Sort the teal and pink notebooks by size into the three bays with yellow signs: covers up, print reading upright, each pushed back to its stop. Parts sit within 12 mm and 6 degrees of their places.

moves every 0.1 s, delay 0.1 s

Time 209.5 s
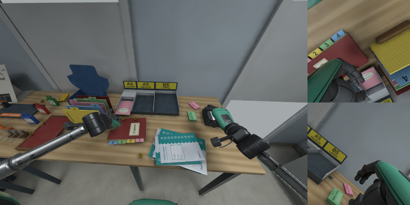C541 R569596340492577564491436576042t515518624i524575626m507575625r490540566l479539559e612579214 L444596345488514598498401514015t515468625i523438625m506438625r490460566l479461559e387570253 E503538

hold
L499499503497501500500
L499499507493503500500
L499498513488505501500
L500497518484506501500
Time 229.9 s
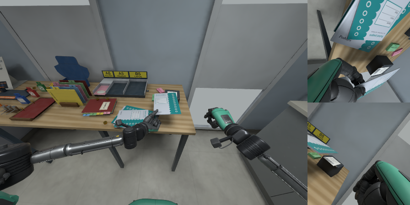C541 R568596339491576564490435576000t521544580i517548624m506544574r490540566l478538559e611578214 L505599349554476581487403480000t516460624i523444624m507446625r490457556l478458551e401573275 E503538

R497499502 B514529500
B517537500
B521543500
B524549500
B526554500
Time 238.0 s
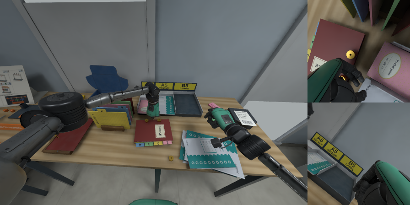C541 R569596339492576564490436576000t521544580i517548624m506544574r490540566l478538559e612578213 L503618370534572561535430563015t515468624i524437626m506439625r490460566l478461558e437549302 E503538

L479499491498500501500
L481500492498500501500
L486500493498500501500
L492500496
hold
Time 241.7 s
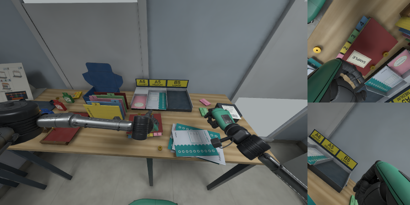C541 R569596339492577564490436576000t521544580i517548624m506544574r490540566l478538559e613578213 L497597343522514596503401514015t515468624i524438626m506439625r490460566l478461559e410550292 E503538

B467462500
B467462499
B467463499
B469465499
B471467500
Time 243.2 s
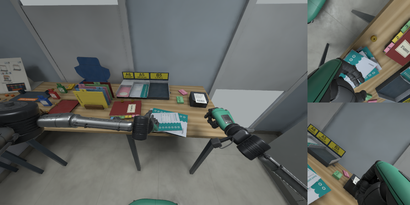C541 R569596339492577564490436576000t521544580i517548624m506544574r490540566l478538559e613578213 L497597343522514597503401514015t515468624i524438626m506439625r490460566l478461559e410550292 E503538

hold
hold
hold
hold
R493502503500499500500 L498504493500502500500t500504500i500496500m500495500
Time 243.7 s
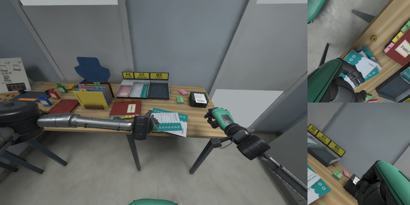C541 R569596339492576564490436576000t521544580i517548624m506544574r490540566l478538559e612578213 L497597343522514597503401514015t515468624i524438626m506439625r490460566l478461559e410550293 E503538

R485505507499498500500 L497510484501505500500t500510500i500490500m500490500
R473509512499496500500 L495518472502509499500t500515500i500485500m500485500
R464512516498495499500 L493524463502511499500t500516500i500485500m500485500
R457513519498494499500 L492528457502513499500
R456514520498494499500 L492529457502513498500m500495500
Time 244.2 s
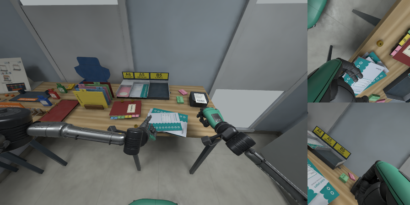C541 R559599344489578562486437576000t521544580i517548624m506544574r490540566l478538559e609583221 L496603333533512594504401511045t515483624i524423626m506423625r490460566l478461559e404553288 E503538

R456515520498493500500 L492532463502513498500
R456515520498493500500 L493536471502513499500
R456515520498493500500 L493543483503514499500
R456515520498494500500 L493547493502513499500
R456514520498494500500 L493541498501510500500
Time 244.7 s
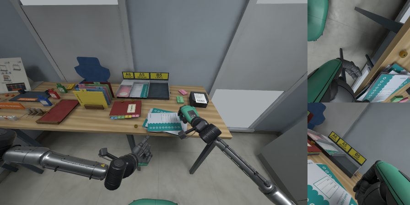C541 R536607354483580558476440576000t521544580i517548624m506544574r490540566l478538559e598592238 L493621315554507584503400506054t515488624i524419626m506419625r490460566l478461559e395559277 E503538

R457515520498494499500e476504531 L495529500501507500500
R459516519498494500500 L497516500501504500500
R462517517499495500500 L499505501500502500500
R466520514499497500500
R472523512 L500499500
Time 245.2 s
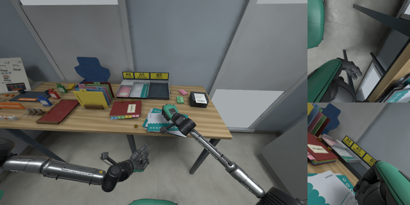C541 R513615364478582553468443575000t521544580i517548624m506544574r490540566l478538559e584595253 L491635314564505577503400504055t515488624i524419626m506419625r490460566l478461559e394562273 E503538

R483519507
R494514502
R500509500
R502507499
hold
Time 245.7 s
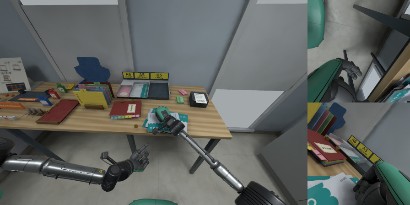C541 R505623368477582553467443575000t521544580i517548625m506544574r490540566l478538559e575597256 L491634314564505577504400504055t515488624i524419626m506419625r490460566l478461559e394562274 E503538

hold
Ri500498499
hold
hold
Ri500500501
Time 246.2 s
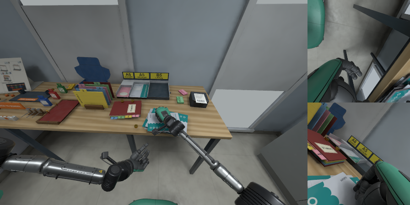C541 R505623368477582553468442575000t521544580i517548625m506544574r490540566l478538559e575597256 L491634315564505577504400504055t515488624i524419626m506419625r490460566l478461559e394562274 E503538

L500500501
Ri500498499 L501499502
hold
hold
hold
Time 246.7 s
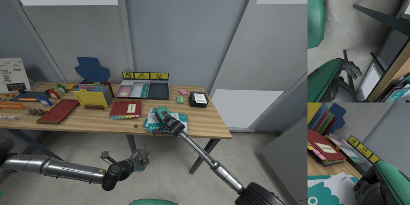C541 R505623368477582553468442575000t521544580i517550625m506544574r490540566l478538559e575597256 L491634315564505577504400504055t515488624i524419626m506419625r490460566l478461559e394562274 E503538

R500501502i501496499
R498496505i501495499
R492494513
R486495520i500497499
R482497525i500501500 L499500500
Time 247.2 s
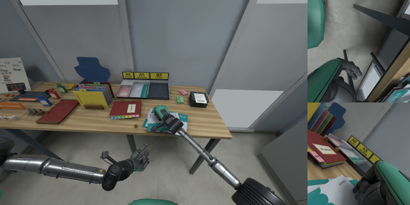C541 R503622371477582552468443575000t521544580i518545624m506544574r490540566l478538559e574596258 L491634315564505577504400504055t515488624i524419626m506419625r490460566l478461559e394562274 E503538

R482500525
R488503516
R496506505
R501505494
R501501487i499504501
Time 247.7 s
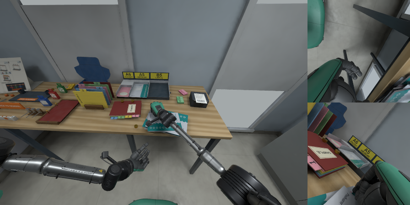C541 R497624379478582552467443576000t521544580i518545623m506544574r490540566l478538559e565593266 L491634315564505577503400504055t515488624i524419626m506419625r490460566l478461559e394562274 E503538

R498500482i499505502
R495500480i499502501
R494500479i500502501
R495500479
R496500479
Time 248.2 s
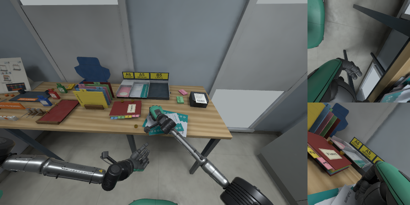C541 R496623369478582552468443575000t521544580i517548625m506544574r490540566l478538559e566597259 L491634315564505577503400504055t515488624i524419626m506419625r490460566l478461559e394562274 E503538

R496500479
R496500479
R497499480e506505486
R498493484
R499488490
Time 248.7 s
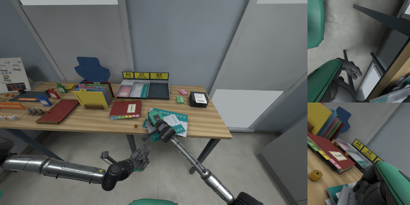C541 R494623359478582553468443575000t521544580i518548625m506544574r490540566l478538559e567601250 L491634315564505577503400504055t515488624i524419626m506419625r490460566l478461559e394561274 E503538

R500489496
hold
hold
hold
R501492500 L502491500t500493500i500505500m500505500e500494503
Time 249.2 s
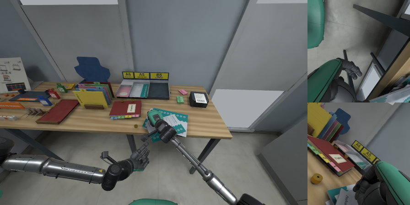C541 R494620357478582552468443576000t521544580i518548625m506544574r490540566l478538559e569601249 L491634315564505577504400504055t515488624i524419626m506419625r490460566l478461559e394561274 E503538

R505483500 L504483501e500491505
R517473499 L509482507i500505500m500505500
R530471497 L514488513t500496500i500506500m500505500
R540474495501502500500 L518493518t500496500i500506500m500505500
R545482492501504501500 L518499520i500506500m500505500
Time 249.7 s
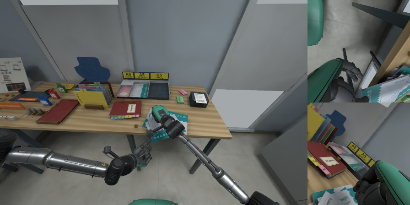C541 R502609356478582553468443575000t521544580i518548625m506544574r490540566l478538559e576599250 L496628319564505577503400504039t515481624i524427626m506426625r490460566l478461559e396559277 E503538

R548488489501505501500 L517501519t500496500i500506500m500505500
R549490487502506500500 L514501518t500496500i500506500m500505500
R549491487502506500500 L509500512t500496500i500506500m500505500
R549492487502506500500 Lt500496500i500506500m500505500
R549492488502506500500e529486474 Lt500496500i500506500m500505500
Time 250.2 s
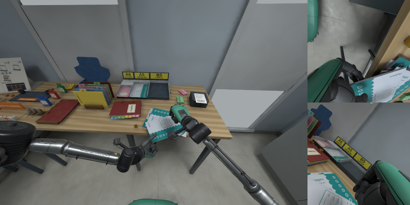C541 R528603350482580557476440576000t521544580i518548625m506544574r490540566l478538559e592595239 L502628327564505577503400504025t515475624i524436626m506434625r490460566l478461559e403560284 E503538

R549491488502507501500e528484473 Lt500495500i500507500m500505500
R550491488502507501500e525483472 Lt500495500i500507500m500505500
R550492488502506500500 Lt500495500i500507500m500505500
R549492487502506500500 Lt500495500i500506499m500506500
R547492488501506500500 Lt499495500i500502499m500506500
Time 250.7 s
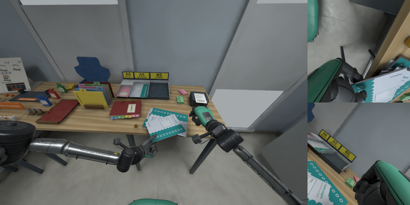C541 R554598344488578562485437576000t521544580i518548625m506544574r490540566l478538559e606587224 L502628327564505577503400504009t516468624i524446626m506442626r490460566l478461559e403560284 E503538

R539494490501506500500 Lt499495500m500506500
R527495493501504500500 Lt500495500m500505500
R514498497 Lt500498500i500501500m500501500
Lt501492497i499505498m500504497r500500499
R501500500 Lt502485494i498509497m499508495r500500497l501500497
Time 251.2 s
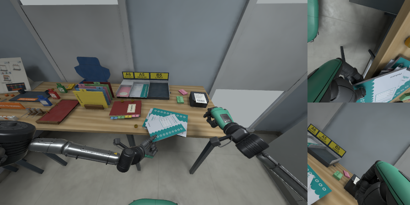C541 R568596340492577564490436576000t521544580i518548625m506544574r490540566l478538559e612579214 L502628327564505577503400504002t515464625i524446626m507447626r490460566l478461559e403560284 E503538

Lt502480492i497511496m499510494
Li497510496r500500497
R500500500 Lm499510495r500500497l501499498
L500500499r500500497l501499498
L499500499r500500497l500500498
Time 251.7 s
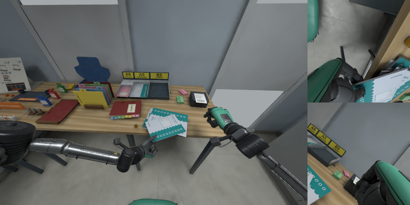C541 R569596340492577564490436576000t521544580i518548625m506544574r490540566l478538559e612579214 L502628327563505577503400504000t515462624i523448625m507448625r490460562l479460555e403560284 E503538

Lr500500497l500500498
hold
Lr500499498l500499498
hold
L500498499501500499500
L500495499502500498500r500499499l500499499
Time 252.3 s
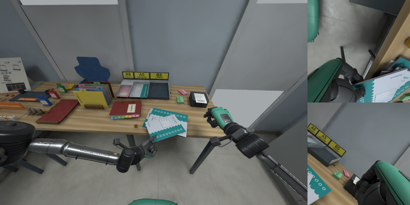C541 R569596340492577564490436576000t521544580i518548625m506544574r490540566l478538559e612579214 L502628327564505577503400504000t515462624i523448625m507448625r490460558l479459552e403560283 E503538

L500490498505500496500
L500485498507500494500
L499482499509499493500r499499499
L496482500509497493500
L493483501508494494500
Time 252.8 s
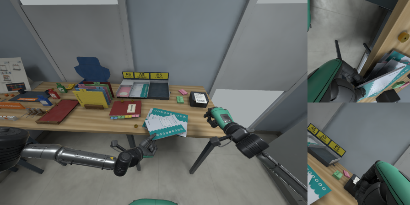C541 R569596340492577564490436576000t521544580i518548625m506544574r490540566l478538559e612579214 L502621326563491578495400493000t515463624i523449625m507448625r490458556l478458551e400561280 E503538

L488484504506491496500
L483486506504488497500
L479488508503484498500
L476489510502481499500
L475489511501480500500e502501501
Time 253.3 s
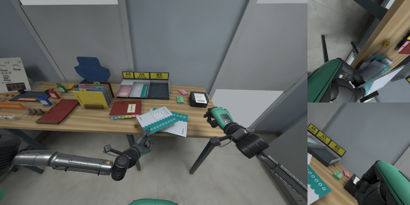C541 R569596340492577564490436576000t521544580i518548625m506544574r490540566l478538559e612579214 L491613330541482589492402483000t515463624i523449625m507448625r490458556l478458551e397564276 E503538

L474490511501480500500e503500503
L474490512501480500500
L474490512501480500500
L474490512501480500500
L475489512501480500500
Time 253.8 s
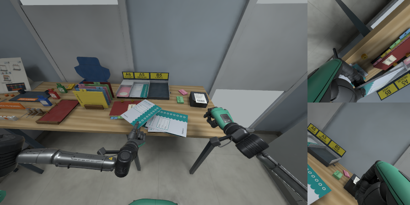C541 R569596340492577564490436576000t521544580i518548625m506544574r490540566l478538559e612580214 L478608336511481598499402481000t515463624i523449625m507448625r490458556l478458551e398564277 E503538

L475489512501480500500
L474489513501480500500
L474490513501480500500t502479492i498508497r500499499
L475490513502480500500
L475490513502480500500
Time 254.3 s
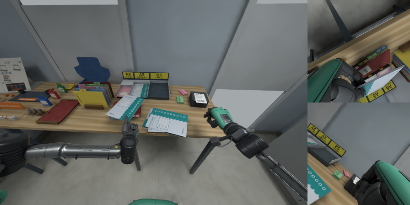C541 R569596340492577564490436576000t521544580i518548625m506544574r490540566l478538559e612580214 L463603342477480595506402480000t515463624i523449625m507448625r490458556l478458551e401565278 E503538

L477490512501482500500
L482492509501486500500
L489495506501491500500
L495498503
L499499500
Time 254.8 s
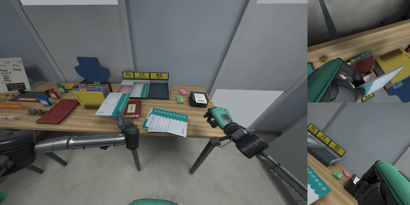C541 R569596340492577564490436576000t521544580i518548625m506544574r490540566l478538559e612580214 L453599347454478586510402481000t515463624i523449625m507448625r490457556l478458551e404566280 E503538

hold
hold
B502499500
B507496500
B515492500
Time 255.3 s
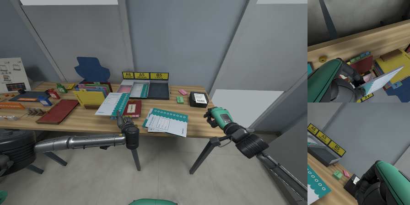C541 R569596340492577564490436576000t521544580i518548625m506544574r490540566l478538559e612580214 L453599347454478586510402481000t515463624i523449625m507448625r490457556l478458551e404566281 E503538

B523487500
B530483500
B536480500
B540479500
B542478500
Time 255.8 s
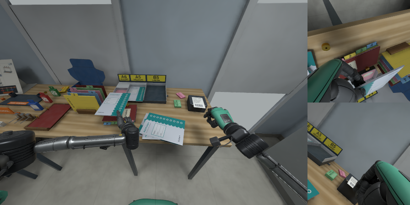C541 R569596340492577564490436576000t521544580i518548625m506544574r490540566l478538559e610580212 L453599347454478586510402481000t515463624i523449625m507448625r490457556l478458551e402566278 E503538

B542477500
B542477500
B539479500
B535481500
B529484500
